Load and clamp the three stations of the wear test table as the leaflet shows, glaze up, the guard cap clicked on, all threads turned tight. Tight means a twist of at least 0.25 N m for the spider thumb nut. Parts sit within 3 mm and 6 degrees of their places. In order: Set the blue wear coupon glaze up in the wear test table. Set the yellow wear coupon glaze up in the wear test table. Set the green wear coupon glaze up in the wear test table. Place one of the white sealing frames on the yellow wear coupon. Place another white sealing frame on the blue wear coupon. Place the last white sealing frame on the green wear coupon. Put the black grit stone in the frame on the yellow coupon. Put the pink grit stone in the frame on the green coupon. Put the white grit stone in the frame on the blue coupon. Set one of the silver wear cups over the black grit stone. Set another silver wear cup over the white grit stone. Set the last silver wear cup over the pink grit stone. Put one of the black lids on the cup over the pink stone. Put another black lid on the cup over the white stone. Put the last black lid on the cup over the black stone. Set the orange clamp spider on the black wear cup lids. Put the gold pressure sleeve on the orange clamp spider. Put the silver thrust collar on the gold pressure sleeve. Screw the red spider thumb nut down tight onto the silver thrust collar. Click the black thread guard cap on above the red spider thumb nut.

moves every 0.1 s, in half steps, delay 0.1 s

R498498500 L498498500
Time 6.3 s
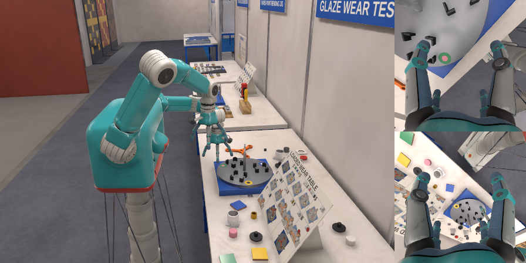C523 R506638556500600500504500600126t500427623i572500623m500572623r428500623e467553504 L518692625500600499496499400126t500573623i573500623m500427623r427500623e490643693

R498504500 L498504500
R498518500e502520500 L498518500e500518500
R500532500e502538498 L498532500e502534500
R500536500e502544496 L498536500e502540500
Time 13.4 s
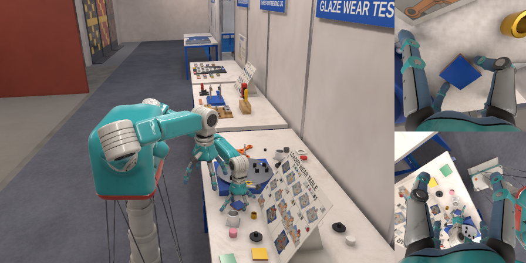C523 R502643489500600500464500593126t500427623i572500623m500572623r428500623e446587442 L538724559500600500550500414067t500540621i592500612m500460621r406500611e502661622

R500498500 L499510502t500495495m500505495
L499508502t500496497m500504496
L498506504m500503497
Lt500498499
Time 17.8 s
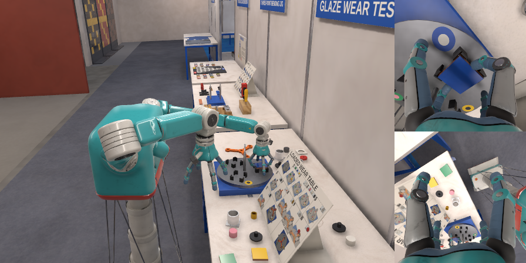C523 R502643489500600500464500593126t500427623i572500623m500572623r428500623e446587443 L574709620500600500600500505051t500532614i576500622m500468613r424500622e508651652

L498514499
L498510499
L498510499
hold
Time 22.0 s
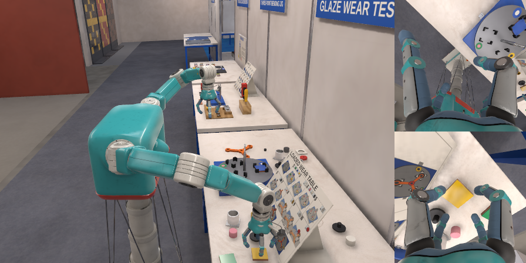C523 R549713483500600500400500505071t500457623i542500623m500542623r458500623e491621460 L508643653500600500600500505065t500539619i592500613m500461619r410500614e468610710

hold
hold
R501516507
R502534513
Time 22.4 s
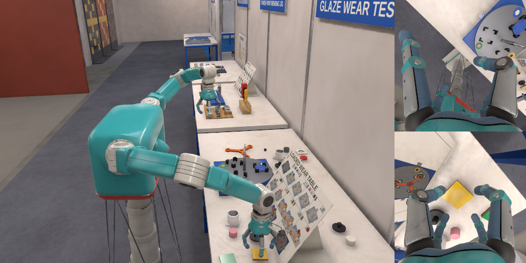C523 R549713482500600500400500505071t500457623i542500623m500542623r458500623e491621460 L508643653500600500600500504065t500539619i592500613m500461619r410500614e468610710

R502536510
R500526504
R498520499 L497498501
R498514499t500504500i496500500m500496500r504500500
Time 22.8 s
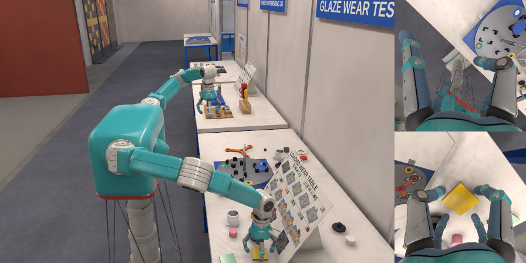C523 R549721484500600500400500505071t500457623i542500623m500542623r458500623e493626463 L509643653500600500600500504065t500539619i592500613m500461619r410500614e468610710

R500508500t500505500i495500500m500495500r505500500
R500506500t500505500
Rt500505499i493500499m500493499r507500499
R496502498t500511497i484500496m500484496r516500496
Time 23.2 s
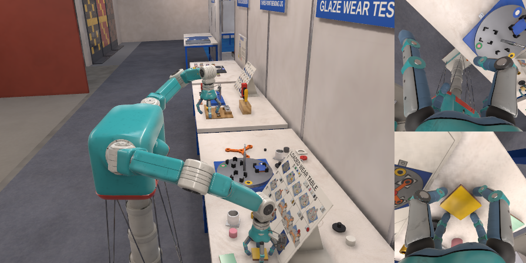C523 R550723484500600500400500505063t500462623i538500623m500538623r461500623e494628463 L508643653500600500600500504065t500539619i592500613m500461619r410500614e468610710

Rt500511497i484500496m500484496r517500496
Rt500513496i481500494m500481494r520500494
Rt500514496i479500493m500479493r521500493
Rm500480493
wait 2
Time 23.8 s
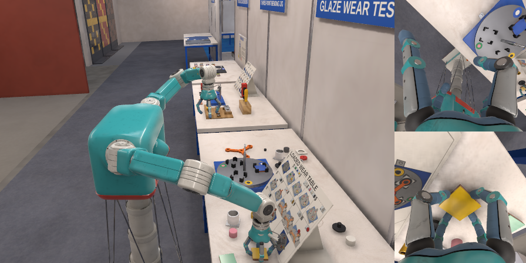C523 R549723484500600500400500505050t500467622i532500622m500531622r468500622e494628463 L508643653500600500600500505065t500539619i592500613m500461619r410500614e468610710

R498470499
R498438499
R499404502
R499384502e479430489
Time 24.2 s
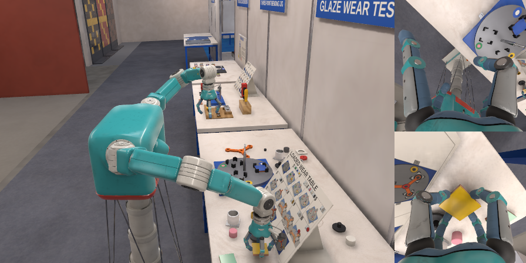C523 R549715484500600500400500505050t500467622i532500622m500531622r468500622e493624462 L509643653500600500600500504065t500539619i592500613m500461619r410500614e468610710

R500374500e475426491
R498372499
R499370502
R499370502
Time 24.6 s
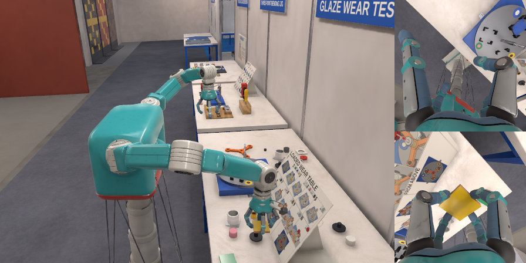C523 R549688484500600500400500505050t500467622i532500622m500531622r468500622e487609459 L508643653500600500600500505065t500539619i592500612m500461619r410500614e468610710

R499372502
R498374499
R500382500
R500398500
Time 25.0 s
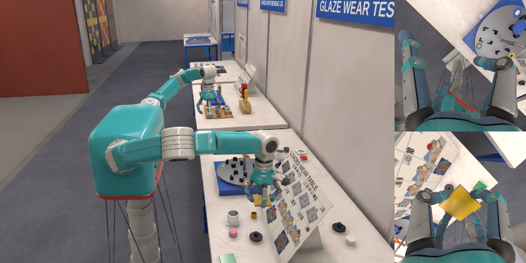C523 R549661484500600500400500505050t500467622i532500622m500531622r468500622e482598459 L508643653500600500600500504065t500539619i592500612m500461619r410500614e468610710

R499420502
R497444501e493478512
R498470499
hold
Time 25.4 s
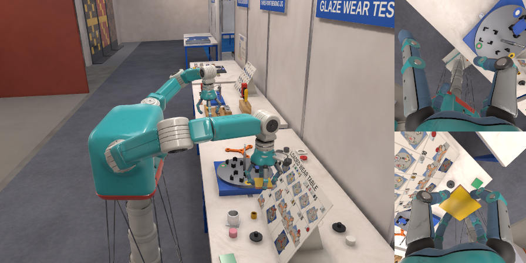C523 R549646484500600500400500505050t500467622i532500622m500531622r468500622e480593462 L508643653500600500600500505065t500539619i592500612m500461619r410500614e468610710

hold
hold
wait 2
B496500506
B488500517
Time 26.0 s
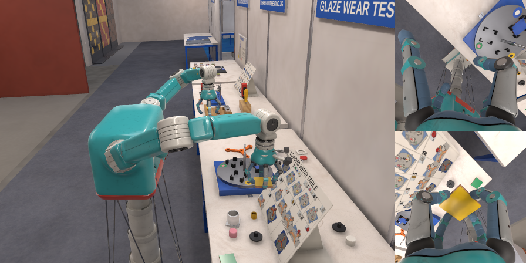C523 R549646484500600500400500505050t500467622i532500622m500531622r468500622e480592462 L508643653500600500600500504065t500539619i592500612m500461619r410500614e468610710

B480500531
R491490504 L489494503 B473500543
B467501556
R501498503 L497498501 B461501567
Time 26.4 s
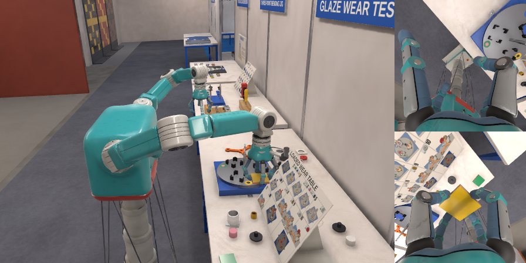C523 R547646493500600500400500498050t500467622i532500622m500531622r468500622e480592466 L494643658500600500599500511065t500539619i592500612m500461619r410500614e450610712

R502500501500498500500 B456501579
R497496500 B452502588
L494496501 B451503595
R499496502 B451504600
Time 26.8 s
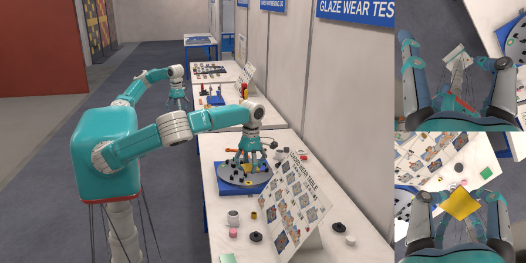C523 R541646512500600500402500481050t500467622i532500622m500531622r468500622e479592475 L461643667500600500596500527065t500539619i592500612m500461619r410500614e409610712

B452505603
B455506600
B459508591
B465509584
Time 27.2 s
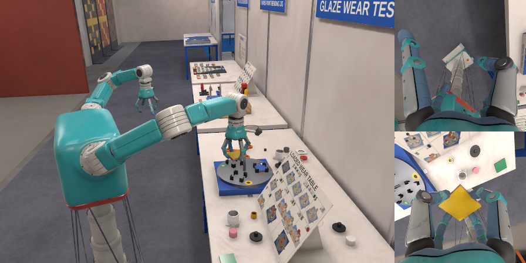C523 R530645537500600500408500460050t500467622i532500622m500531622r468500622e478592487 L420643671500600500588500547065t500539619i592500612m500461619r410500614e359610704

B472511575
R503498501 B480512565
R502500499 B488512553
R503500496 L504498500
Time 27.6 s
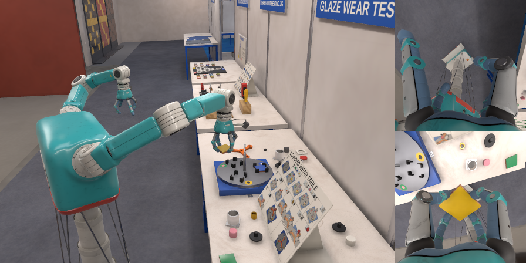C523 R521645551500600500414500448050t500467622i532500622m500531622r468500622e476592495 L393643670500600500581500558065t500539619i592500612m500461619r410500613e329610694

B505514525
R503498501500502500500 B514514511
R502498499 L505500502 B523514498
B532514488
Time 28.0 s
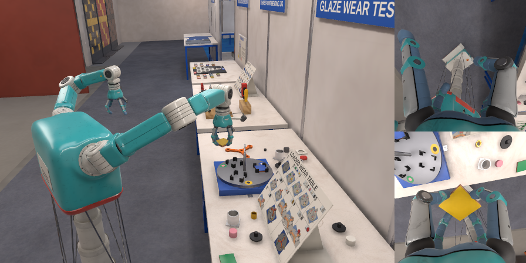C523 R521645568500600500420500440050t500467622i532500622m500531622r468500622e483592507 L382643673500600500574500567065t500539619i592500612m500461619r410500613e315610690

R503500497 B540514489
B547513491
B553513494
B559513496
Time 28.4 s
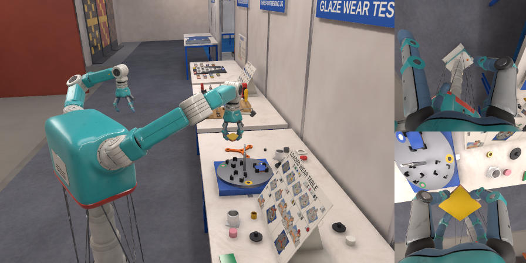C523 R534646582500600500422500438050t500467622i532500622m500531622r468500622e497592520 L392643683500600500572500569065t500539619i592500612m500461619r409500613e325610699

B564512496
B568512497
B570511498
B572511499
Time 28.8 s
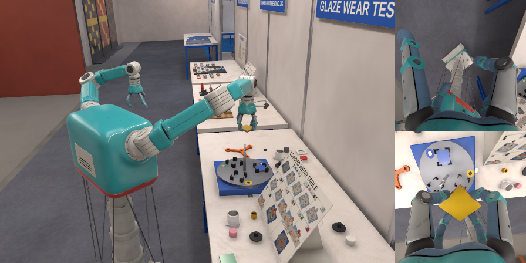C523 R554646607500600500425500434050t500467622i532500622m500531622r468500622e520592543 L407643700500600500569500573065t500539619i592500612m500461619r409500613e338610712

B573511498
B571510498
B568510497
B565510496
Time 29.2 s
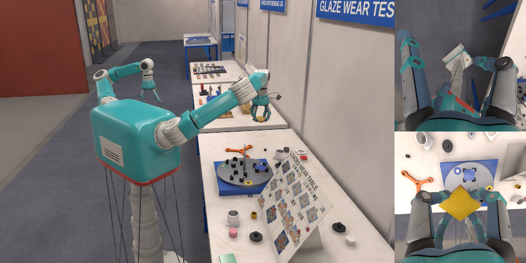C523 R575646637500600500429500429050t500467622i532500622m500531622r468500622e544592571 L422643721500600500564500577065t500539619i593500612m500461619r409500613e353610729

Li503500497 B561509494
Rm501480493 B555509492
Rm501480493 B548509491
Rm501480493 Li505500495 B541509489
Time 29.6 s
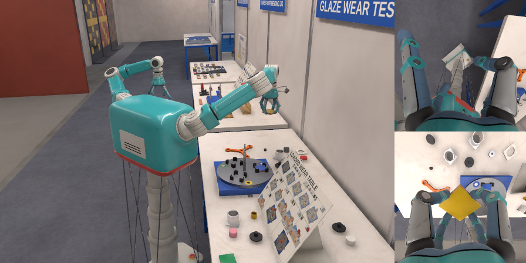C523 R591646663500600500433500426050t500467622i532500622m500531622r468500622e564592596 L434643739500600500560500580065t500539619i592500612m500461619r409500613e365610744

Rm501480493 B533509486
Rm501480493 B524509483
Rm501480493 Li503500497 B515509481
Rm501480493 Li503500497 B507509479
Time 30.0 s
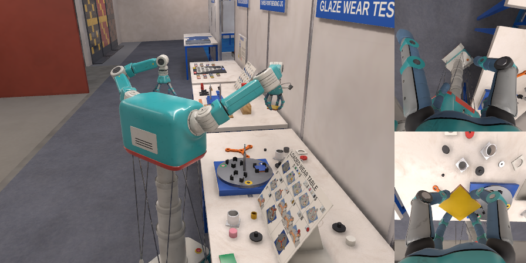C523 R599646678500600500435500424050t500467622i532500622m500531622r468500622e574592609 L441643750500600500558500581065t500539619i593500611m500461619r409500613e371610752

Rm501480493 B502509480
Rm501480493 B501508481
R498496498m501480493 B501507476
Rm501480493 B501506467
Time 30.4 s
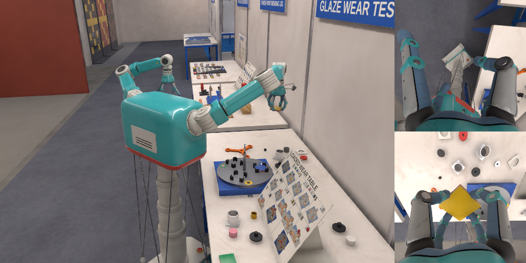C523 R602646671500600500431500428050t500467622i532500622m500531622r468500622e573592604 L447643751500600500562500578065t500539619i593500612m500461619r409500613e378610758

Rm502480493 L501498498r497500497 B501505459
R499498496m502480493 L501496498 B501504452
Rm502480493 B502502444
Rm502480493 Lr496500497 B502501438
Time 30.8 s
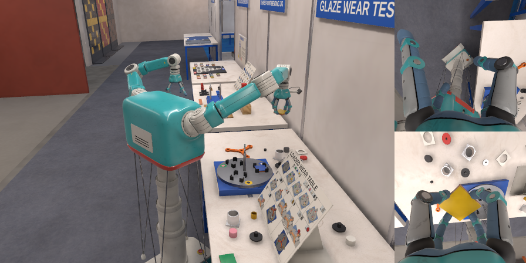C523 R604646654500600500423500436050t500467622i532500622m500531622r468500622e568592591 L460643752500600500571500570065t500539619i593500612m500461619r409500613e393610766

Rm502480493 L502498499 B503499431
R501496497m502480493 L501498497500502500500 B503497428
R501496497m502480493 Lr497500497 B503495425
Rm502480493 Lr497500497 B504493422
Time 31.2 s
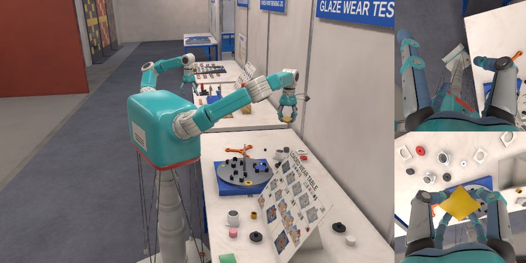C523 R605646624500600500412500453050t500467622i532500622m500531622r468500622e557592570 L483643749500600500584500555065t500539619i593500612m500461619r407500611e420610777

Rm502480493 B504490420
Rm502480493 L502498499 B504487422
Rm502480493 B504485424
Rm502480493 B503482431
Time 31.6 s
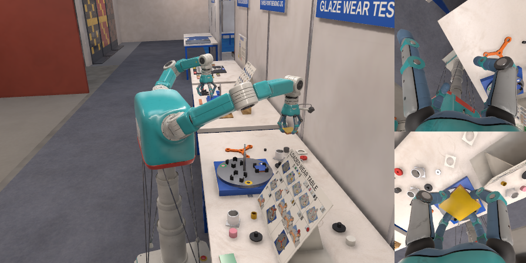C523 R597646588500600500403500476050t500467622i532500622m500531622r468500622e537592548 L511643739500600500595500532065t500539619i593500612m500461619r407500611e457610782

Rm502480493 B502479439
Rm502480493 B501476441
Rm502480493 B500474443
Rm502480493 B499471450
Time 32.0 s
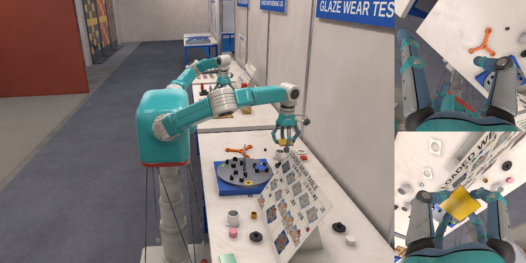C523 R584646558500600500400500499050t500467622i532500622m500531622r468500622e517592532 L535643725500600500600500509065t500539619i593500612m500461619r407500611e493610779

Rm502480493 B499469452
Rm502480493r520500494 B500467452
Rm502480493 B501465457
Rm502480493 B501464465
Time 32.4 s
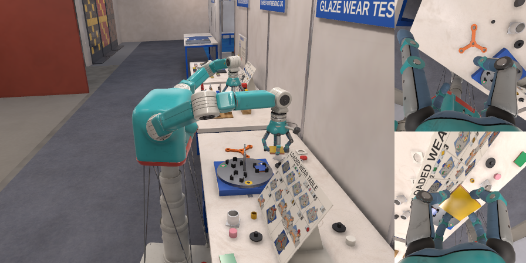C523 R572645541500600500401500514050t500467622i532500622m500531622r468500622e501592526 L548643713500600500600500494065t500539619i593500612m500461619r407500611e513610773

R499498502m502480493r520500493 B502463472
R496494505m502480493 B504462474
Rm502480493
Rm502480493 L501498496500498500500
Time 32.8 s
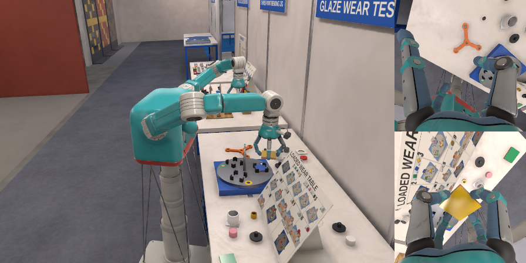C523 R562645532500600500403500523050t500467622i532500622m500531622r468500622e491592523 L553643706500600500599500485065t500539619i593500612m500461619r406500611e525610768

R503498505m502480493
Rm502480493
Rm502480493 Lr497500497
Rm502480493
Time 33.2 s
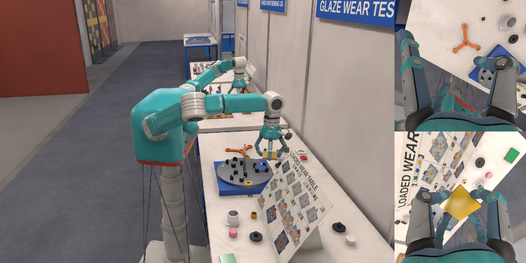C523 R565646533500600500402500522050t500467622i532500622m500531622r468500622e493592523 L553643707500600500599500487065t500539619i593500612m500461619r406500611e523610769

Rm502480493 L502500501
Rm502480493
Rm502480493
Rm502480493
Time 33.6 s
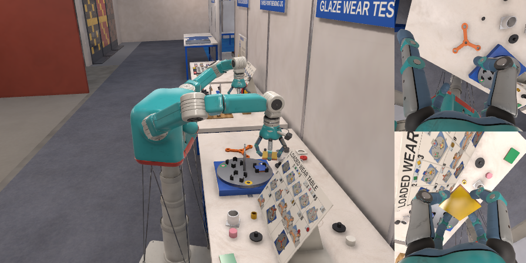C523 R565646533500600500402500522050t500467622i532500622m500531622r468500622e493592523 L553643706500600500599500487065t500539619i593500612m500461619r406500611e523610769

R496498505500498500500m502480493 B500500500
R491508527500492500500m502480493
R474516549500484500500m502480493
R478532587500468500500m502480493 L494496505500498500500
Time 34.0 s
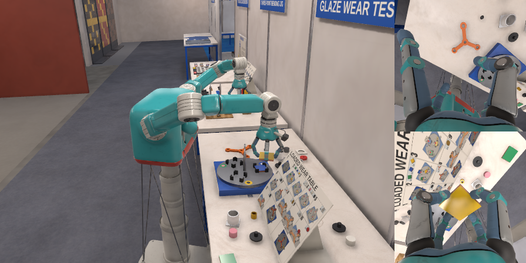C523 R561647533500600500402500521050t500467622i532500622m500531622r468500622e489592522 L553643705500600500599500486065t500539619i593500612m500461619r406500611e524610768

R476544604500458500500m502480493 L498500508
R464552606500450500500m502480493 L496498505
R455556601503446499500m502480493 L496496499
R458562598502442501500m502480493e522508516 L499496496
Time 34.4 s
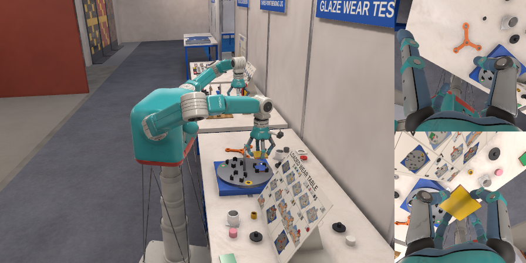C523 R558656555500600499401500489050t500467622i532500622m500531622r468500622e493592524 L553643707500600500599500488065t500539619i593500612m500461619r406500611e522610770

R463568595502440501500m502480493e532512523 L504498495500502500500
R466574594500440500500m502480493e541520528
R464576591500440500500m502480493e548528534
R465582588502442501500m502480493e552534540
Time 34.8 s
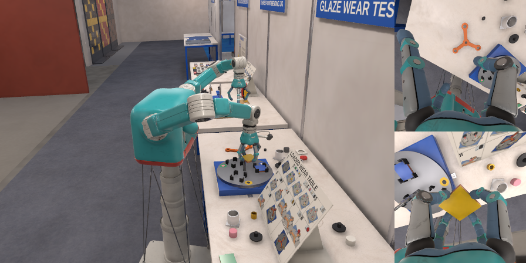C523 R550672576500600500415500447050t500467622i532500622m500531622r468500622e500595528 L553643706500600500599500487065t500539619i593500612m500461619r406500611e523610769

R470588581502446501500m502480493
R476586568501454498500m502480493
R480580555501464498500m502480493
R484562537500476500500m502480493
